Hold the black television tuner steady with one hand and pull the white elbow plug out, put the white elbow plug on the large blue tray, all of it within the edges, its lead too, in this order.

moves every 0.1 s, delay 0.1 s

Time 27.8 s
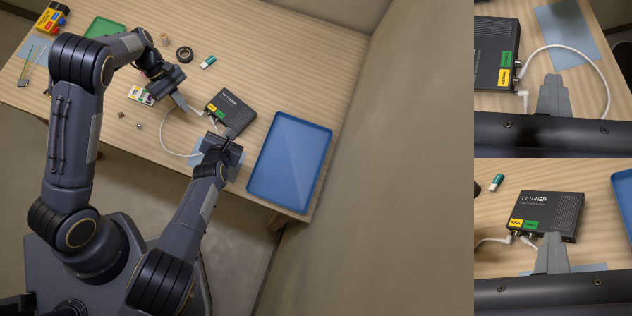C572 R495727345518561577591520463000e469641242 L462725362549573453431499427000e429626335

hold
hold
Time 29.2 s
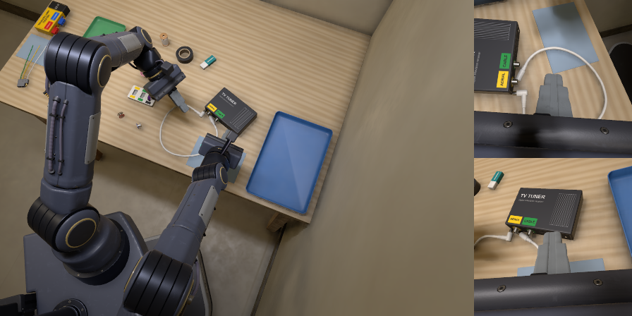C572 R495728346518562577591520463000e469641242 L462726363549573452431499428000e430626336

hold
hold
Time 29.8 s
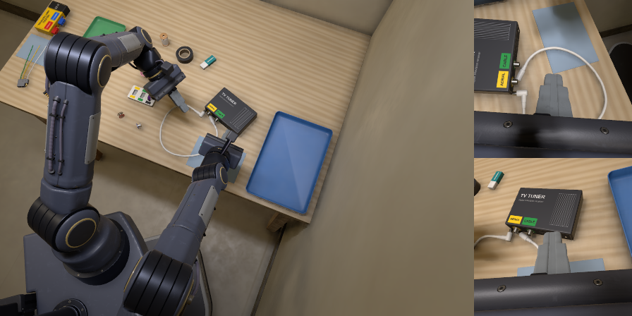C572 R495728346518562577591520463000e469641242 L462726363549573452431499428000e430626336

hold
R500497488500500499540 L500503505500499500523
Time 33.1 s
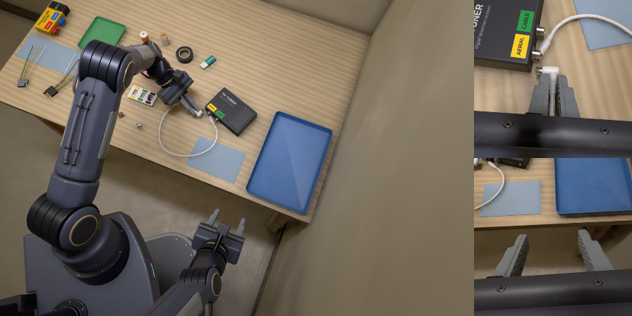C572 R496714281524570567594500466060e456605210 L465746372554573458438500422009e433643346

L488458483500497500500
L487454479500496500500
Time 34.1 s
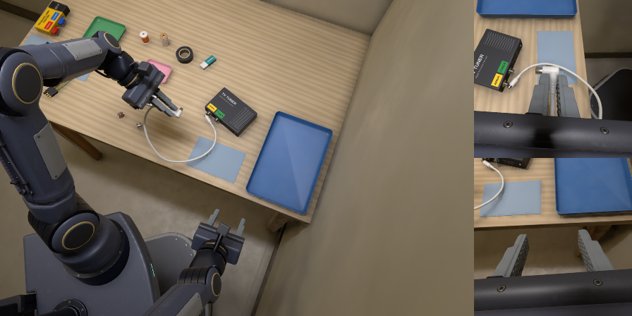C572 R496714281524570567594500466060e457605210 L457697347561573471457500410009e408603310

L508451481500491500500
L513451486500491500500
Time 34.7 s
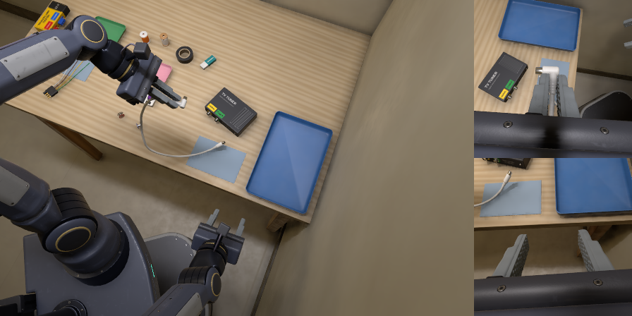C572 R496714281524570567594500466060e457605210 L468670343565573482474500404009e388599293

L535460508500490499500
L538461511500491500500
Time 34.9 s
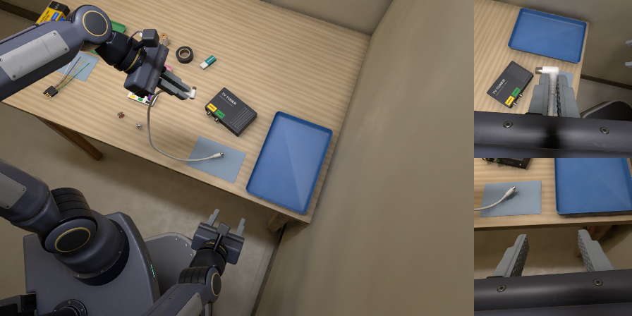C572 R496714281524570567594500466060e457605210 L476662344567573487481500402009e388599294

L540464513500491500500
L541466514500491499500
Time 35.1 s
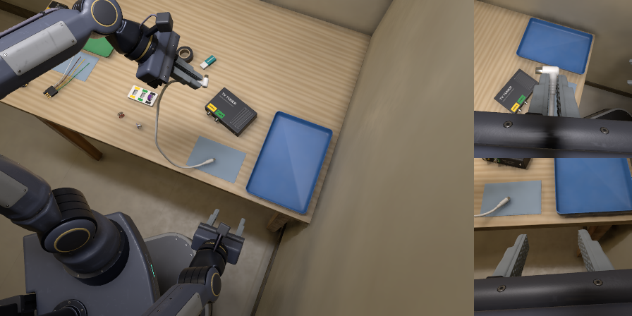C572 R496714281524570567594500466060e457605210 L484654347567574491486500401009e391599296

L543469514500491499500
L545472513500492499500
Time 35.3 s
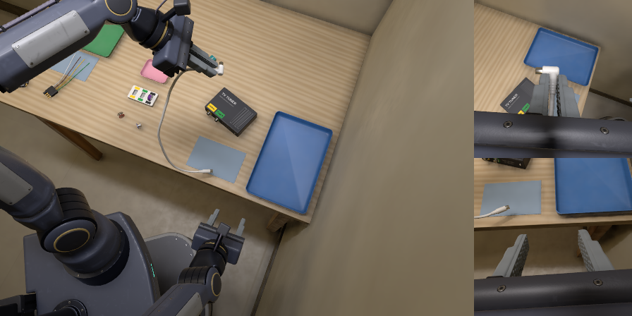C572 R496714281524570567594500466060e456605210 L493648351568573495493500400009e396599300

L548479510500492500500
L551484508500492500500
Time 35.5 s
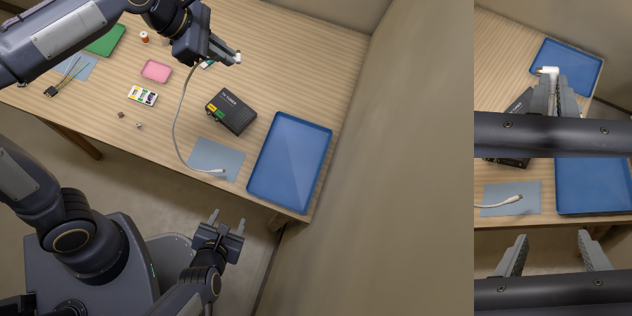C572 R496714281524570567594500466060e456605210 L503643353568574498498499400009e403600304

L553489505501493499500
L554493503501494499500
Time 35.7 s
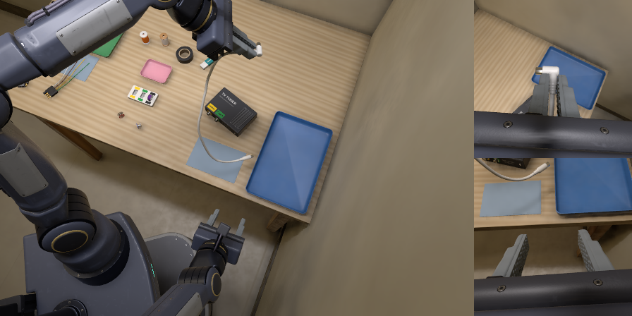C572 R496714281524570567594500466060e456605210 L514641355568574502503500400009e411602308

L554496501500494499500
L552497500500495499500
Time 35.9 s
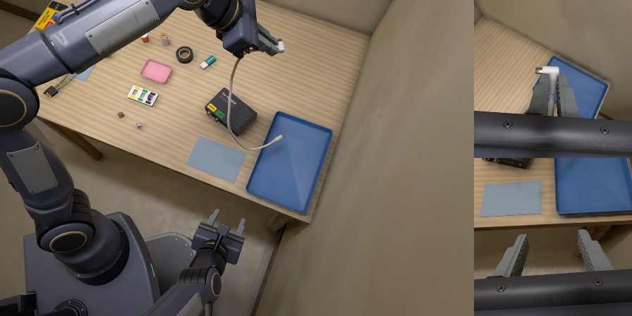C572 R496714281524570567594500466060e456605210 L526641355567574505508499400009e420604310

L545497500501496499500
L540498499501496500500
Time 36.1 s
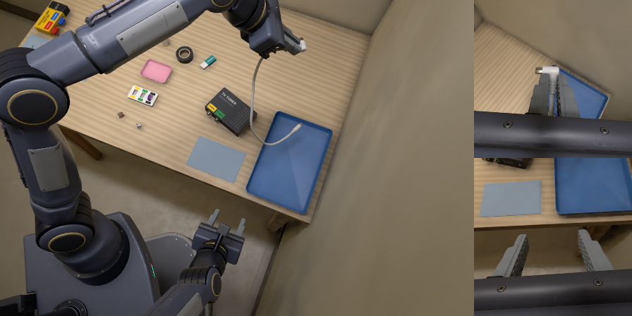C572 R496714281524570567594500466060e456605210 L536640356568573507510500401009e429607312

L532499499
L525499499500498499500
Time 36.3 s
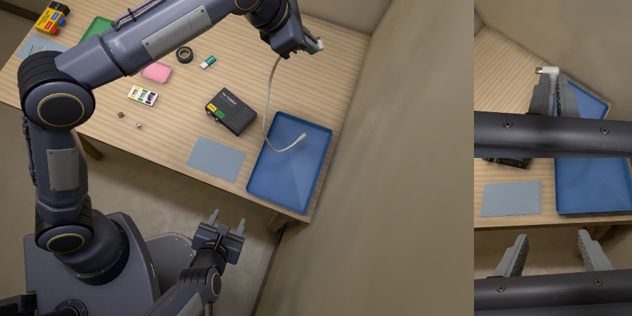C572 R496714281524570567594500466060e456605210 L543640356567574509513500401009e436610312

L518498499
L512498498
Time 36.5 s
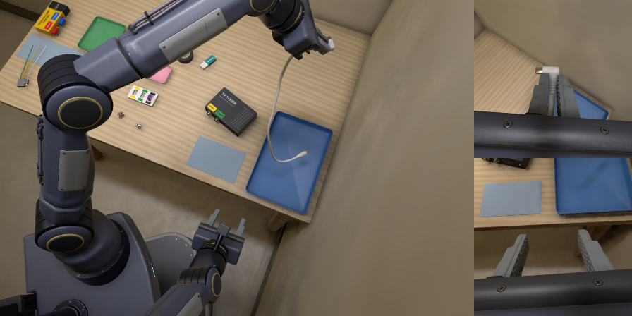C572 R496714281524570567594500466060e456605210 L547640356568573509514500401009e440612312

L505499498
hold
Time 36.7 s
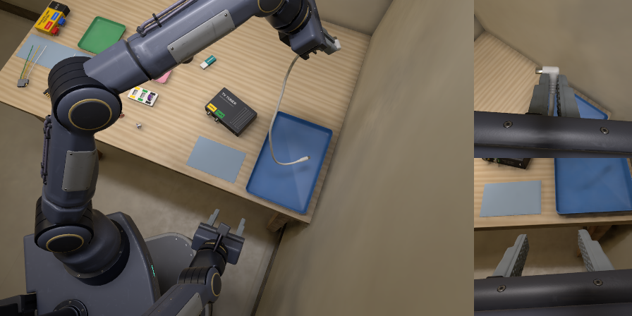C572 R496714281524570567594500466060e456605210 L549640356568573509514500401009e442613313

hold
hold
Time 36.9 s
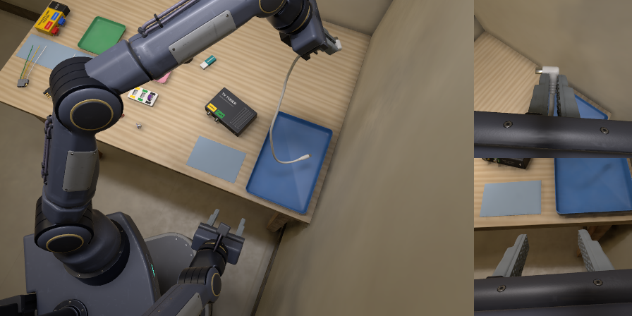C572 R496714281524570567594500466060e456605210 L549640356568573509514500401009e442613313

hold
hold
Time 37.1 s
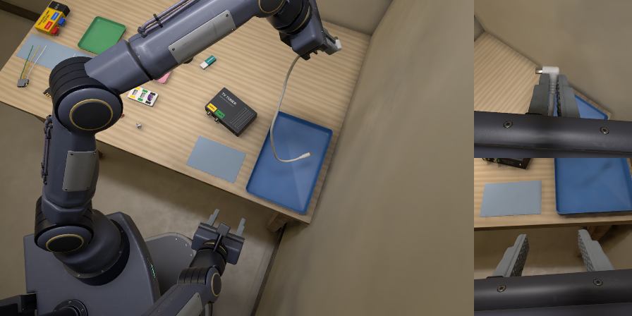C572 R496714281524570567594500466060e456605210 L549640356568573509514500401009e442613313

hold
hold
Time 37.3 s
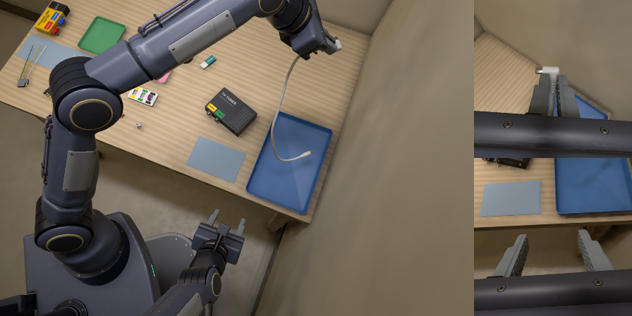C572 R496714281524570567594500466060e456605210 L549640356568573509514500401009e442613313

hold
hold
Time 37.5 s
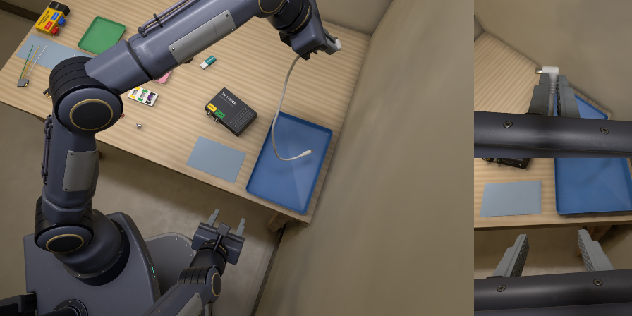C572 R496714281524570567594500466060e456605210 L549640356568573509514500401009e442613313

hold
hold
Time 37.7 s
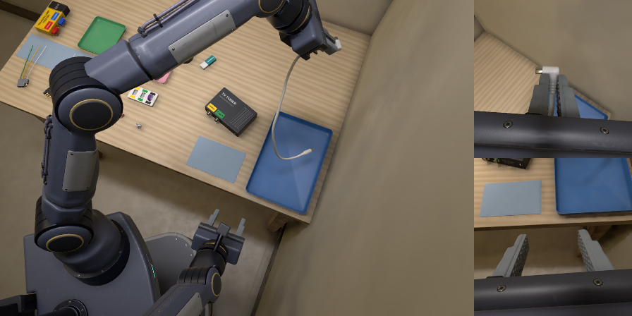C572 R496714281524570567594500466060e456605210 L549640356568573509514500401009e442613313

hold
hold
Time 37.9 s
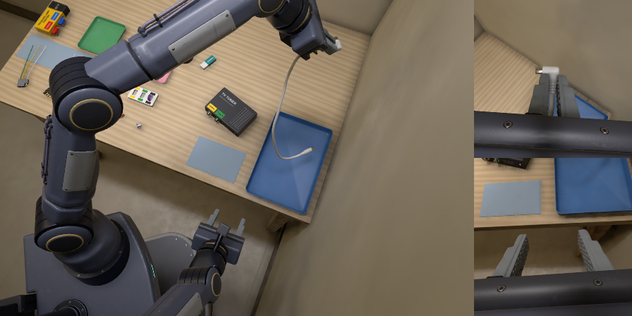C572 R496714281524570567594500466060e456605210 L549640356568573509514500401009e442613313

hold
hold
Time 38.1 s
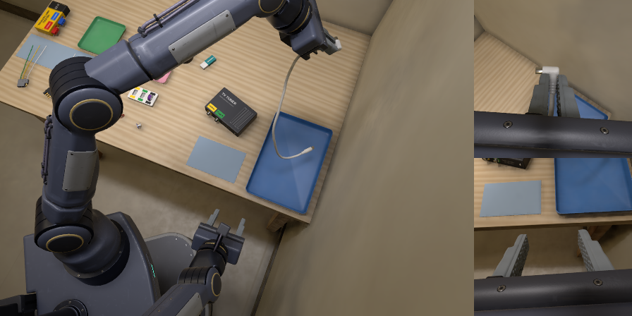C572 R496714281524570567594500466060e456605210 L549640356568573509514500401009e442613313

hold
hold
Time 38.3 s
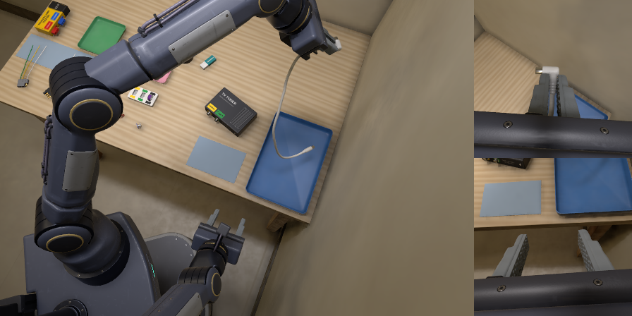C572 R496714281524570567594500466060e456605210 L549640356568573509514500401009e442613313

hold
hold
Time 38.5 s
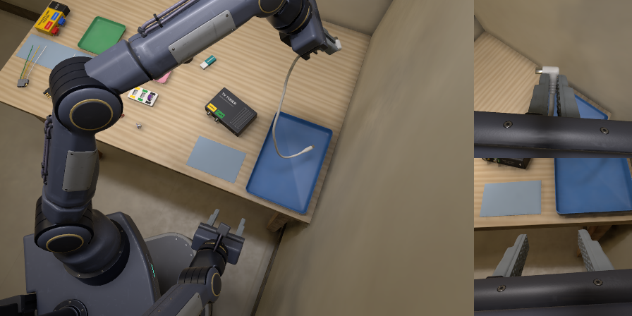C572 R496714281524570567594500466060e456605210 L549640356568573509514500401009e442613313

hold
hold
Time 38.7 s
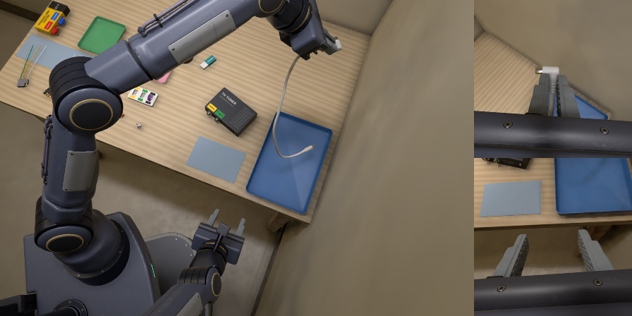C572 R496714281524570567594500466060e456605210 L549640356568573509514500401009e442613313

hold
hold
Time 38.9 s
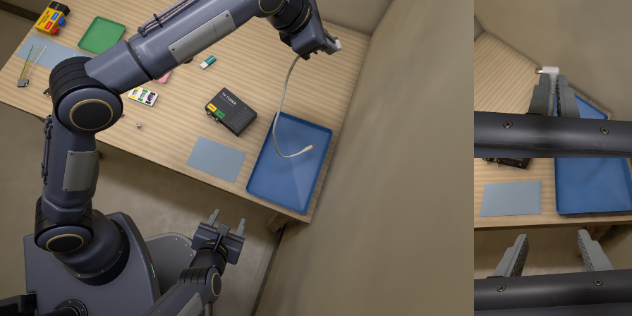C572 R496714281524570567594500466060e456605210 L549640356568573509514500401009e442613313

hold
hold
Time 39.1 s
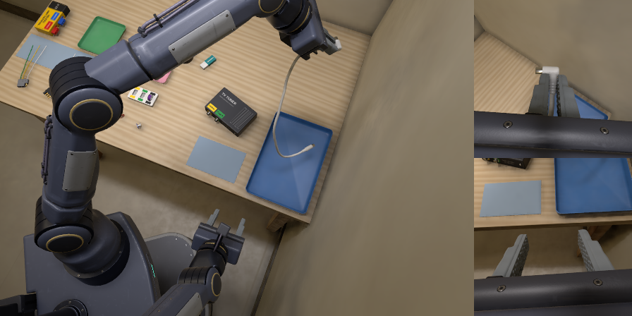C572 R496714281524570567594500466060e456605210 L549640356568573509514500401009e442613313

hold
hold
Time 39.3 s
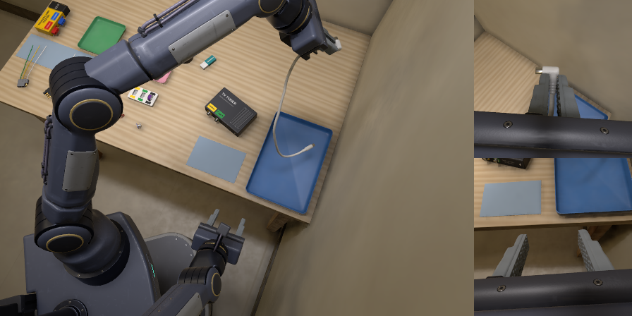C572 R496714281524570567594500466060e456605210 L549640356568573509514500401009e442613313

hold
hold
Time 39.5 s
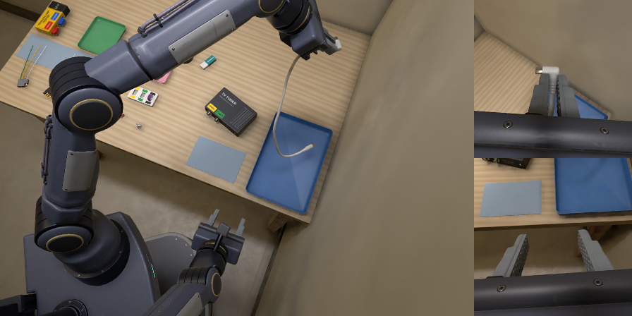C572 R496714281524570567594500466060e456605210 L549640356568573509514500401009e442613313

hold
L500506499
L500515499
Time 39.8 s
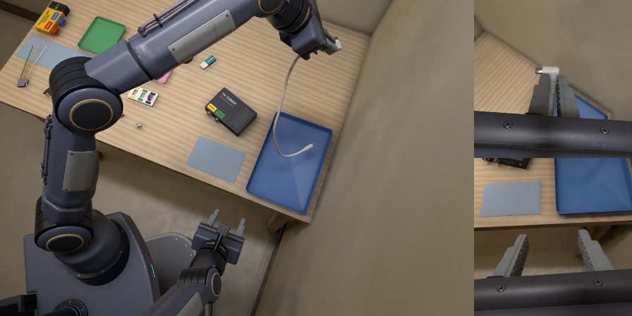C572 R496714281524570567594500466060e456605210 L549640356568573509514500401009e442613313

L499525499500499500500
L499533498
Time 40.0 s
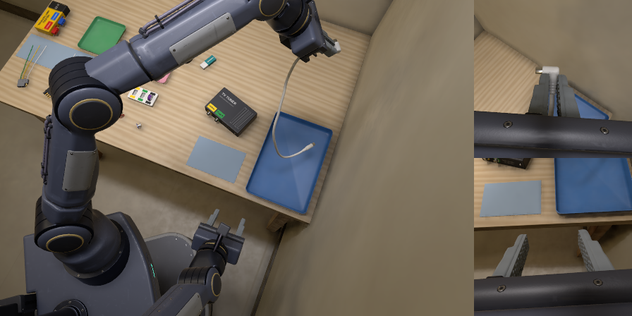C572 R496714281524570567594500466060e456605210 L549645356568573509514500401009e441612313

L499541498
L499548498
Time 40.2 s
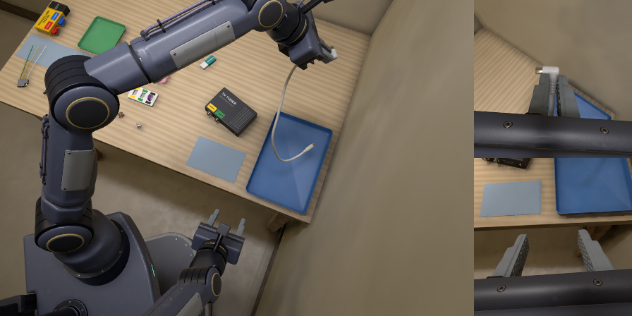C572 R496714281524570567594500466060e456605210 L549652356568573510514500401009e440612313

L500550498500499500500
L500551498
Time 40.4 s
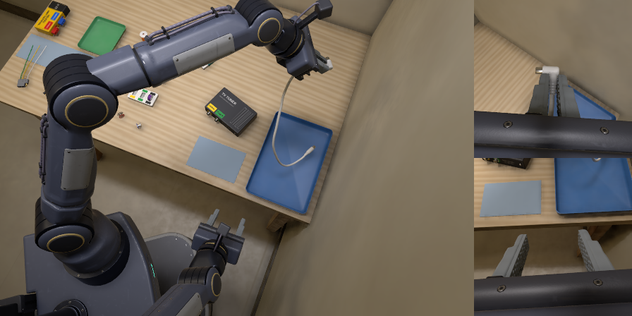C572 R496714281524570567594500466060e456605210 L549663356568573510515500401009e440613314

L501551498500499500500
L501549498500499500500
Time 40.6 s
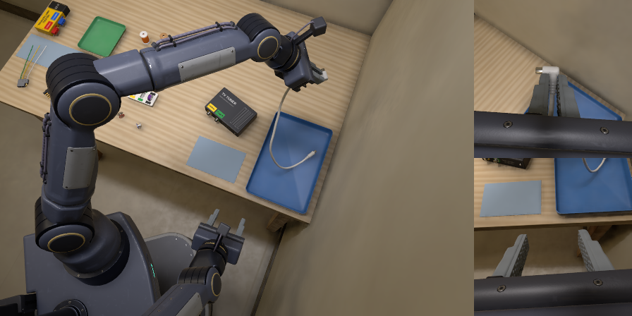C572 R496714281524570567594500466060e456605210 L550674356568573510515500401009e442614316

L503549497500499500500
L503549498500499500500
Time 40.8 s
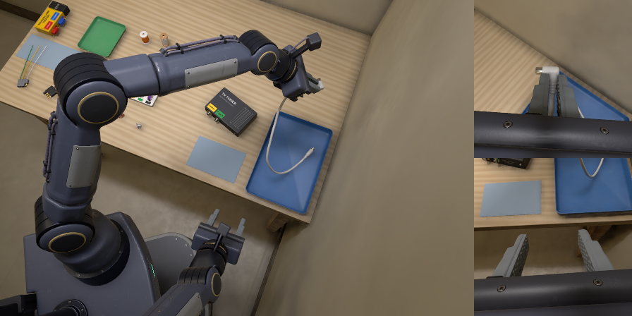C572 R496714281524570567594500466060e456605210 L550684355567573511516500401009e444617317

L504551498500499500500
L505550498500498500500
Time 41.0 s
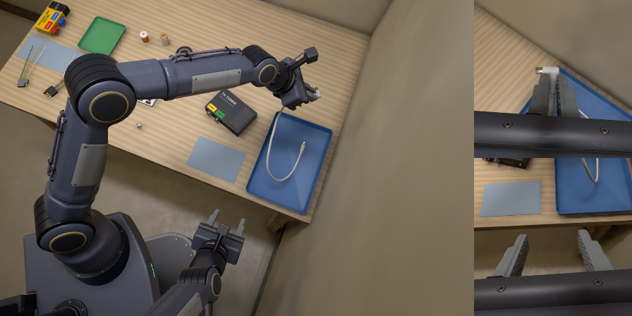C572 R496714281524570567594500466060e456605210 L551695355567573511517499401009e447620319

L505550497
L505549496
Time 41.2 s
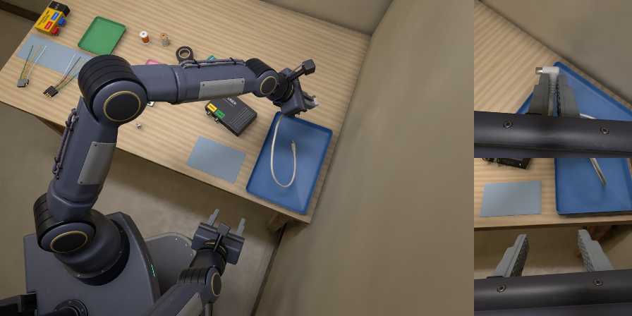C572 R496714281524570567594500466060e456605210 L552706355567573512518499402009e451625321

L503550496501499500500
L502549495
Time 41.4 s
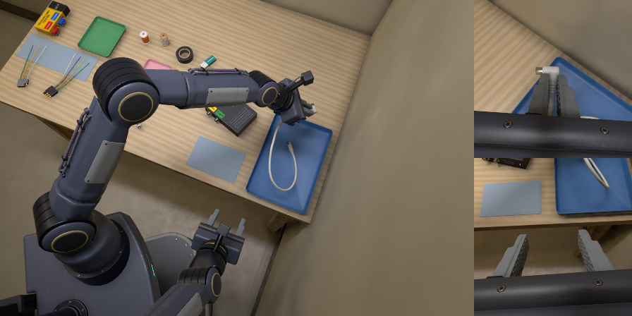C572 R496714281524570567594500466060e456605210 L553716355567573512518500402009e454630324

L501549493500499500500
L499546492
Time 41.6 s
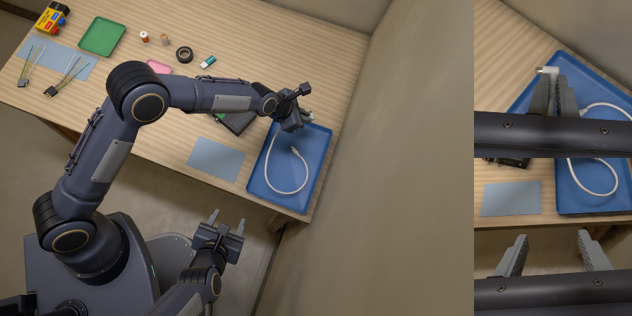C572 R496714281524570567594500466060e456605210 L554727354567573513519500402009e458636326

L497541492500499499500
L496536493
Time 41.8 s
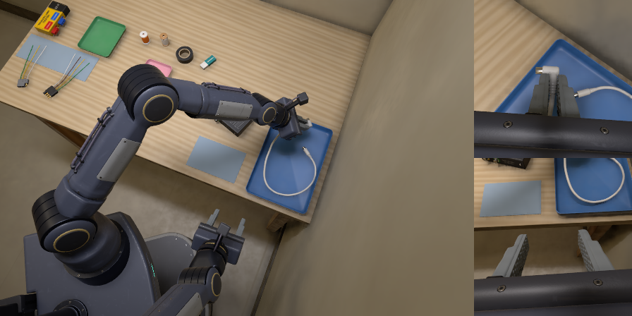C572 R496714281524570567594500466060e456605210 L554736352567573513519500402009e459642328

L497528495500499500500
L498523497
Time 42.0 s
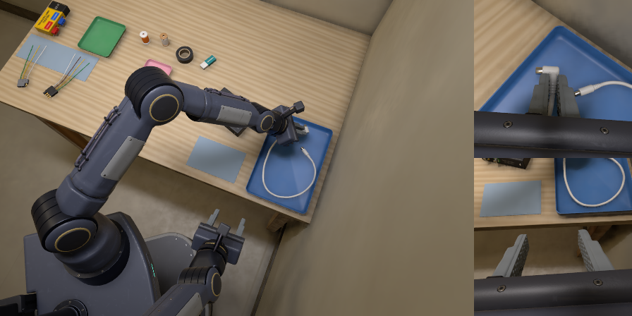C572 R496714281524570567594500466060e456605210 L553745351567573514520500402009e460646330

L498516497
L498511498
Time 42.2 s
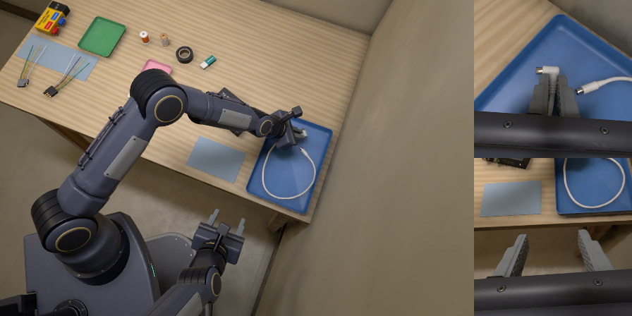C572 R496714281524570567594500466060e456605210 L553749351566573514520500402009e461649331

hold
hold
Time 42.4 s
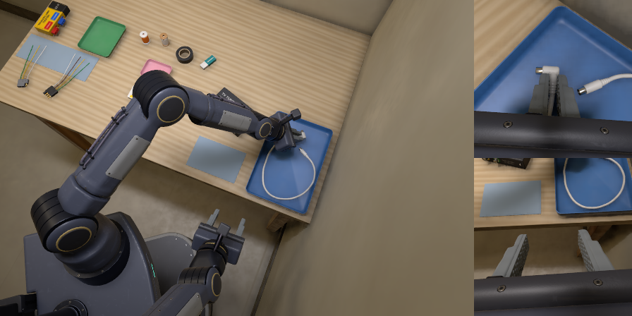C572 R496714281524570567594500466060e456605210 L553751351567573514521500402009e461650332

hold
hold
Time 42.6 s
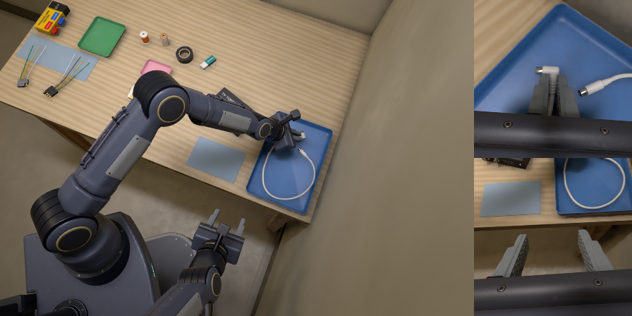C572 R496714281524570567594500466060e456605210 L553751351567573514520500402009e461650332

hold
hold
hold
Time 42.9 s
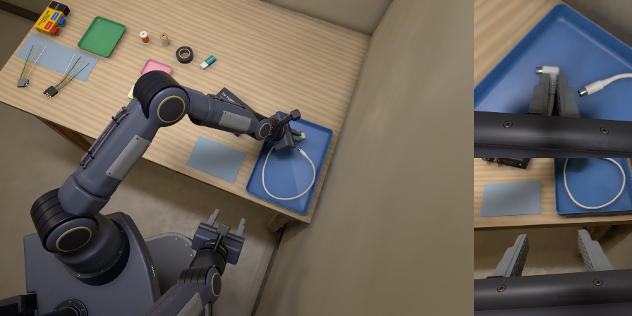C572 R496714281524570567594500466060e456605210 L553751350567573514520500402009e461650332

hold
L500499499500499500517
hold
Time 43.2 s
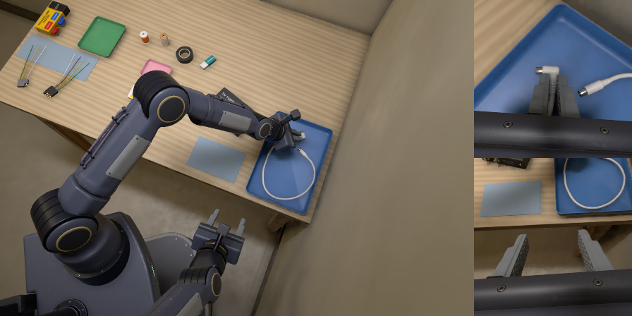C572 R496714281524570567594500466060e456605210 L553751351566573514521500402009e461650331

hold
hold
